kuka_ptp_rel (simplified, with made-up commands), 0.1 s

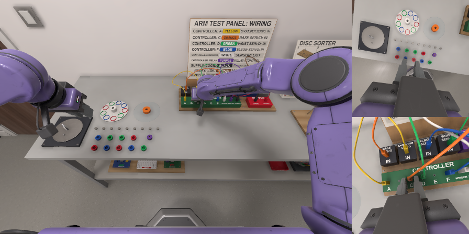R joints 124 7 28 85 -74 -33 83, 665 -119 65, 56 0 -83, -1 -100 0, 21. L joints 169 76 35 132 -50 -100 80, 422 291 244, 37 0 -93, 0 -100 0, 21. Torso joints 686. Head 0 52. Camera 126 0 596, 62 0 -78, 0 -100 0

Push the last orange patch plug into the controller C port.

R: PTP_REL {A1 3.67, A2 1.28, A3 0.47, A4 3.55, A5 1.11, A6 -1.16, A7 0.09}
